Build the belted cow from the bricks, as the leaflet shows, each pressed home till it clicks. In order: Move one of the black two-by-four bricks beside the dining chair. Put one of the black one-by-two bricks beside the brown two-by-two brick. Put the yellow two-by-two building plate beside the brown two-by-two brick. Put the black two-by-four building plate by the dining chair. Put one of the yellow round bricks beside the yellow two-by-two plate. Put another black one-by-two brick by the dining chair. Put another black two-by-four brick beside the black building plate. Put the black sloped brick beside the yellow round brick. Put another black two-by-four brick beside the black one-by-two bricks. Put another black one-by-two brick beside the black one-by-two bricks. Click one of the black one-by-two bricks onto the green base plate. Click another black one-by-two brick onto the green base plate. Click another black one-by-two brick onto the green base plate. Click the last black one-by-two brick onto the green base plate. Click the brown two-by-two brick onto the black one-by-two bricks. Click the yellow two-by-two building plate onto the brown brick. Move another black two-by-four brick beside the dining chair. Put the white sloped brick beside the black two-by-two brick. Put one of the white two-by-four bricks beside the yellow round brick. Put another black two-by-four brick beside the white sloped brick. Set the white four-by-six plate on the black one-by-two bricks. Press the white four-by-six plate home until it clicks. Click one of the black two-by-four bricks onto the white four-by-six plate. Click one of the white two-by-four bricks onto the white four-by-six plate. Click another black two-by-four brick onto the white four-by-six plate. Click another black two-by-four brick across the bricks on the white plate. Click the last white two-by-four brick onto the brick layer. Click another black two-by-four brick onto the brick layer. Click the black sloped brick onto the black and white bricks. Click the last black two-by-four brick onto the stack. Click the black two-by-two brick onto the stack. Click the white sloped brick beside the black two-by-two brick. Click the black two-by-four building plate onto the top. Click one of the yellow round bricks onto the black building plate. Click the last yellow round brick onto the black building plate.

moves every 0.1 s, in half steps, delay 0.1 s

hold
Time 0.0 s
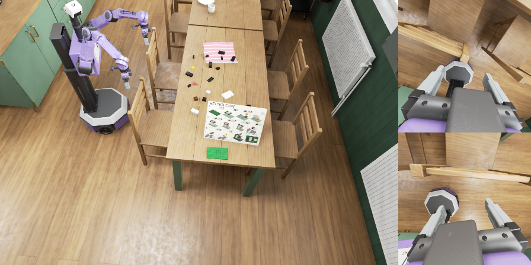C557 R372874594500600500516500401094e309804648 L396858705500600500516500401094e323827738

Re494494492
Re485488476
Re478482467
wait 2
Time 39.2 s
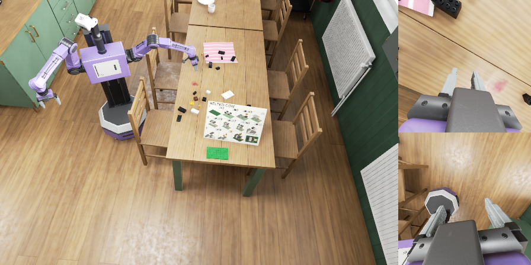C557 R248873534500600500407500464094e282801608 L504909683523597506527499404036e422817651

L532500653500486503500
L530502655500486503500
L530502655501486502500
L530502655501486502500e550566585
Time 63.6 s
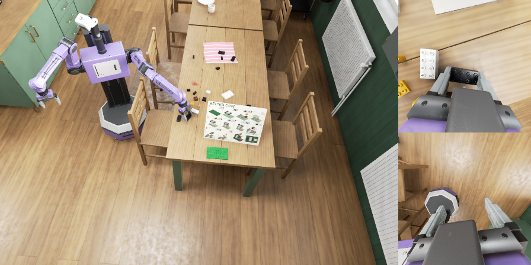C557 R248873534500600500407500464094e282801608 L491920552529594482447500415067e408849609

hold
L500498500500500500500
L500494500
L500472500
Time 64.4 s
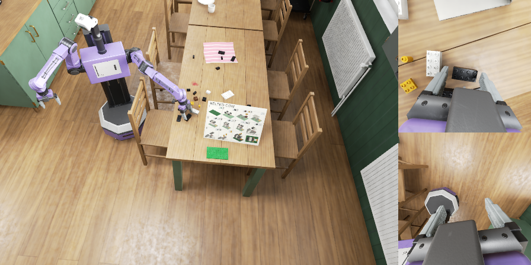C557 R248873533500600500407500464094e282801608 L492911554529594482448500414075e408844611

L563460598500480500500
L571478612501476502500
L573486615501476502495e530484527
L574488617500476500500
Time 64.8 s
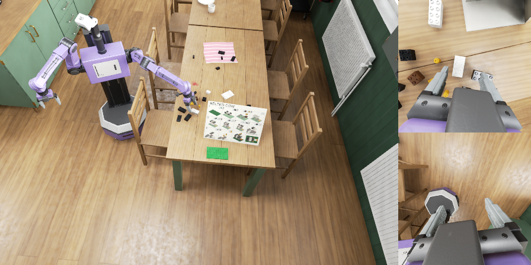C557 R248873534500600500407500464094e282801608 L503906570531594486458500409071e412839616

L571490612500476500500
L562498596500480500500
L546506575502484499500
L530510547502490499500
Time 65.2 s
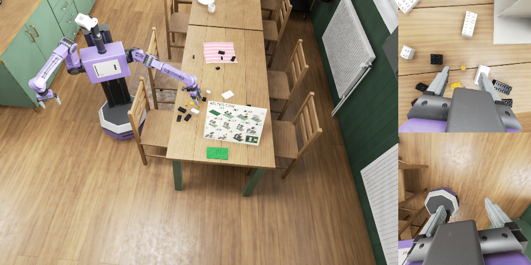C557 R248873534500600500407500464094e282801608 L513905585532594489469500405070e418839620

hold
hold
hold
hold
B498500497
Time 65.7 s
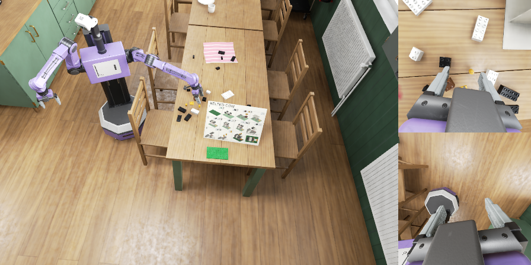C557 R248873534500600500407500464094e282801608 L515906588533594490471500404070e419839621

B491500488
B481500474
L496496501 B471501459
R493498508 B463502446
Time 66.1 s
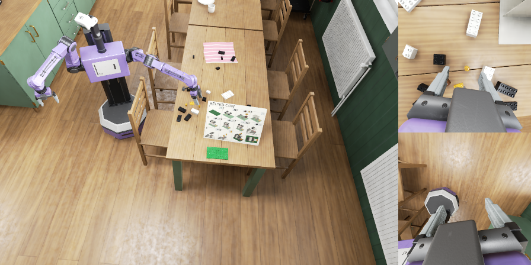C557 R241874541500600500405500468094e279801612 L510907584532594489467500406070e416839621

L494496499 B455503435
R495500504 L498498497 B449503429
B446504424
B444504421
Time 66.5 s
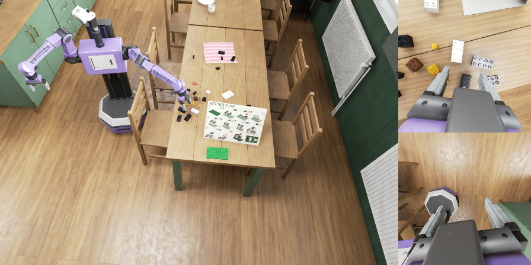C557 R213874575500600500401500486094e265801636 L485906566530594483450500413070e401839620

B444504421
B445504425
B449504430
B455503438
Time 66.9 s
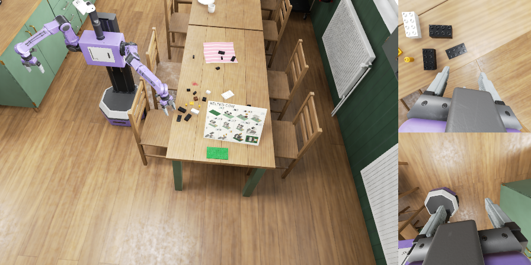C557 R189874621500600500400500509094e254801669 L452906552525594477432500427070e383839623

B462502449
R502500496 L502504499 B471502460
R504500495 L503504500 B480501473
L503502500 B491501488
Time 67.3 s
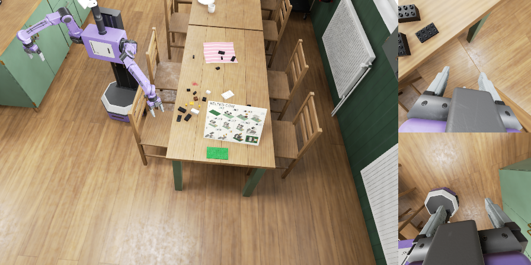C557 R180873654500600500403500523094e250801694 L431906547522594473422500437070e371839628

R502500493 L506502501 B493501503
R502500493 B485500515
B470500528
R503496508 L504494509 B456499542
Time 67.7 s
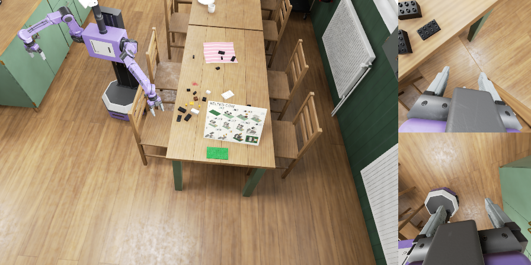C557 R182874655500600501402500521094e251801699 L434907553522594474423501436070e371839632

R504494509 L506492511 B445498552
L505498506 B438497560
R502500499 B434496563
L501500502 B434496564
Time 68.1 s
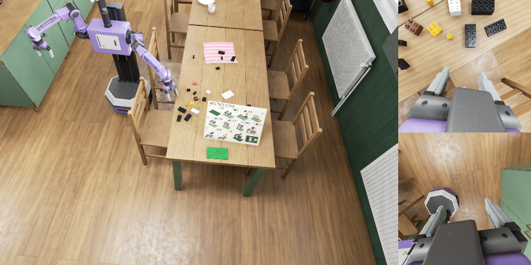C557 R200873662500600500400500505094e261801716 L466906603526594478435500424070e391839672

R500500500 B437496560
B444497553
R498502497 B453498543
L496500495 B465499532
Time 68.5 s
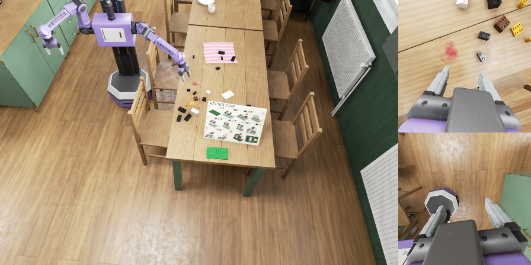C557 R215873670500600500401500490094e268801732 L487906653529594482447500415070e403839708

L495500494 B479499520
R498502497 L497500492 B495499510
R498502497 L497504490 B512499508
B529500516
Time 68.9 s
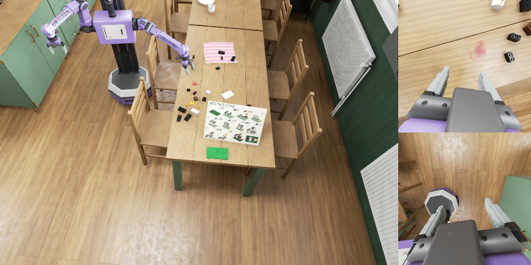C557 R219873671500600499401500486094e269801736 L491905664530594482450500413070e405839717

R500504493 L501506494 B544500529
L504506499 B554501537
B558501539
B555501539
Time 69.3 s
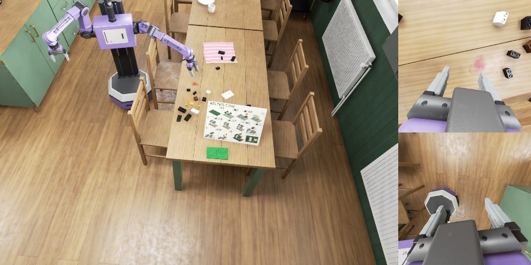C557 R231873645500600500403500478094e275801718 L504906660531594486457500410070e412839708

B545501532
B531500523
hold
R496496508 L497494502
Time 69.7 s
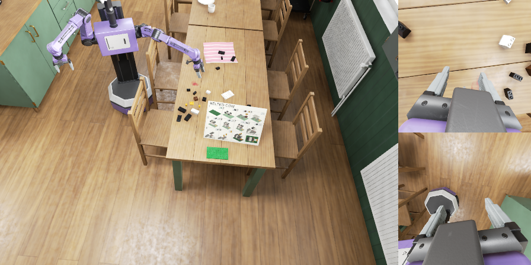C557 R247874621500600500405500470094e285801695 L517907660532594489465500406070e422839699

hold
hold
hold
hold
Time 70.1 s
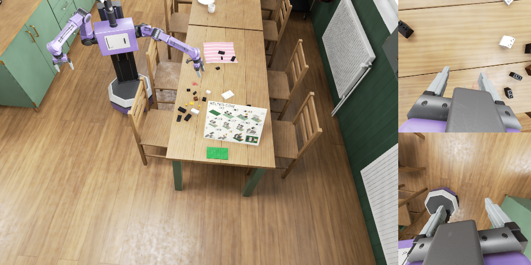C557 R246873623500600500405500470094e285801696 L516906660532594488465500406070e422839699

hold
hold
hold
hold
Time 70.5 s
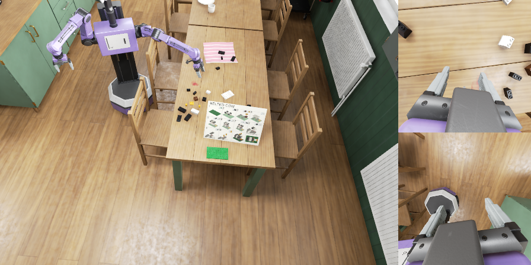C557 R245873623500600500405500470094e284801696 L516906660532594488465500406070e422839699

hold
L502500503499502498481
L521500522498510494500
L544502539493518488500
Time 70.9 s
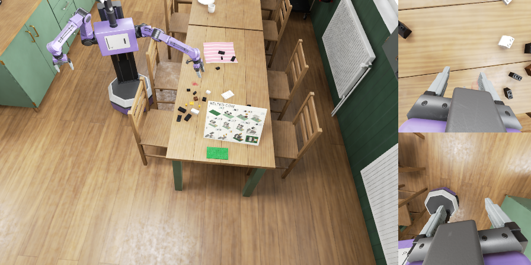C557 R246873623500600500405500470094e284801696 L516906660532594488464500407053e422839699

L569504563490528480500
L584506577488536477500
L592504586485540474500
L594504590483542473500e570486590
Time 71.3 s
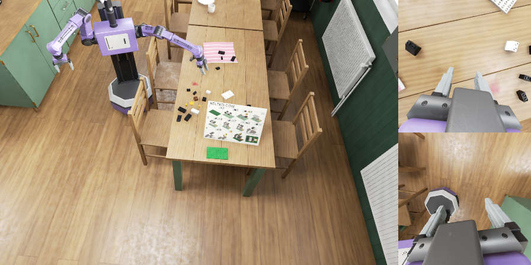C557 R246873623500600500405500470094e284801696 L528907671539589476448500414051e429835707

L594504590481542474500
L594504590481542474500
L594504587479542476500
L590506585478542477500
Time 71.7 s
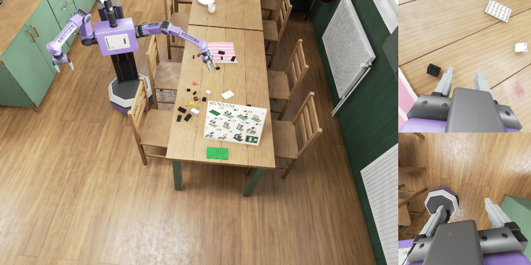C557 R246873623500600500405500470094e284801696 L543907684543580458430499428051e441836723

L579512576480538480500
L565516564482530483500
L543514545489520488500
L523506525492510493500
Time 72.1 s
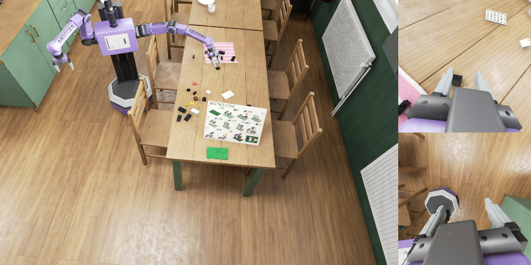C557 R246873623500600500405500470094e284801696 L553909693541572444419499441051e450845736

hold
hold
hold
hold
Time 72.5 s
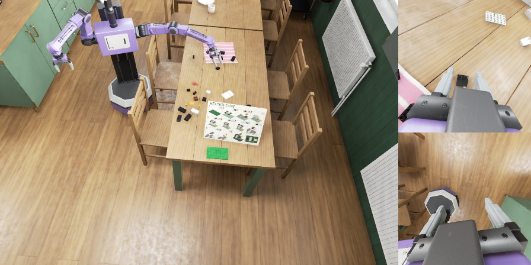C557 R246873623500600500405500470094e284801696 L555910696540570441417500444051e452851740

L498514501500498500500
L498528501500496500495
L498538501
L498542501
L500540500
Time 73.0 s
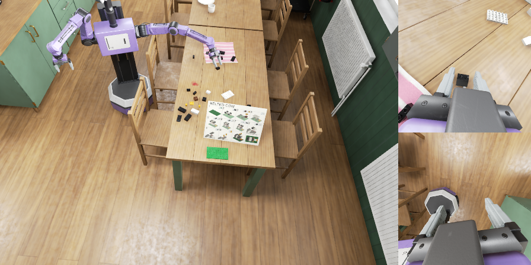C557 R246873623500600500405500470094e284801696 L555913696541570441418500442046e452851740

L498536501
L498526501
hold
hold
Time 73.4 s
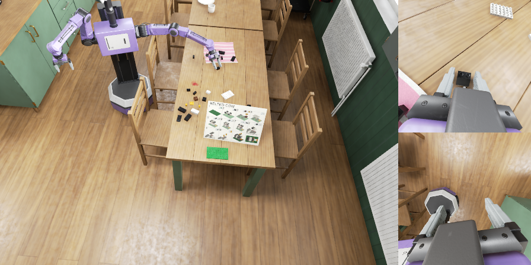C557 R246873623500600500405500470094e284801696 L555919696541570441418500442046e453854740

L500500500
hold
L500498500500500500460
L500500500500500500460
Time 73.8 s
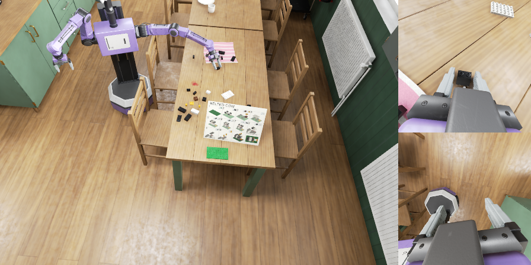C557 R246873623500600500405500470094e284801696 L555919696541570441418500442031e453854740

L500500500500500500469
hold
L499484498
L496458495
L481440474500502500500
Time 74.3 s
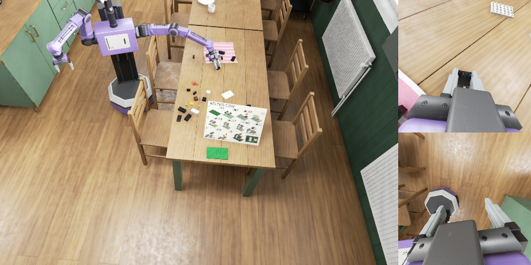C557 R246873623500600500405500470094e284801696 L555918696541570441418500442031e453853740

L457438442500506500500e472426469
L432454411500508500500e463418457
L419472391502510499500
L410486382503510500500
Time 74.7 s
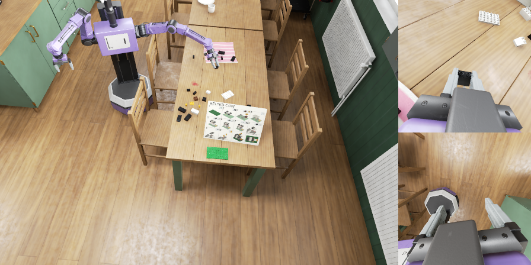C557 R246873623500600500405500470094e285801696 L546910685540569440417500445031e448842735

L408492379501512502500
L405496376501512502500
L405498376500512500500
L405498376500512500500
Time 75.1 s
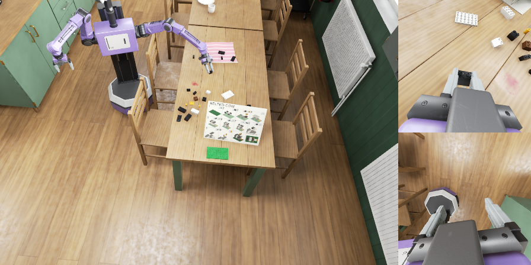C557 R246873623500600500405500470094e285801696 L534909668536570438414500449031e443836729

L405498376500512500500e460478443
L405496376500512500500e457484439
L405496376500512500500e456488438
L405498376498512501500e457496439
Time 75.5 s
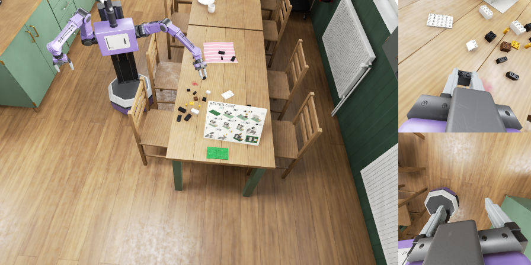C557 R246873623500600500405500470094e285801696 L519908649533570436411501455031e437831721

L407498375498512501500
L408498376500512500500
L407496375500512500500
L405496376500512500500
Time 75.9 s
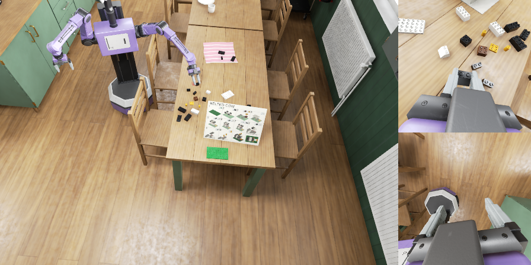C557 R246873623500600500405500470094e285801696 L505908630529570434408500460031e430831712

L405498376500512500500
L407496378500512500500
L407498378500512500500
L412502386498510501500
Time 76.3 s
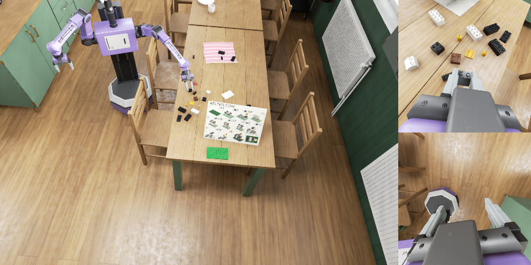C557 R246873623500600500405500470094e285801696 L490907611524570433406500466031e422834702

L423510400498510501500
L440520423e469548458
L460528450
L477536470
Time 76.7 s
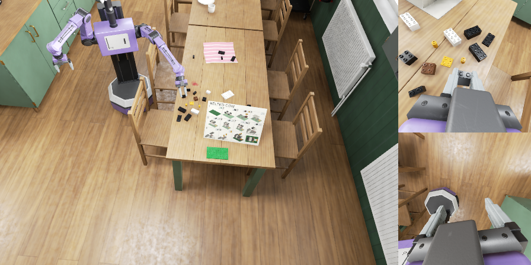C557 R246873623500600500405500470094e285801696 L478910595521570432404500471031e415843692

L489542486500502500500
L495546494
L499546498
L500538500
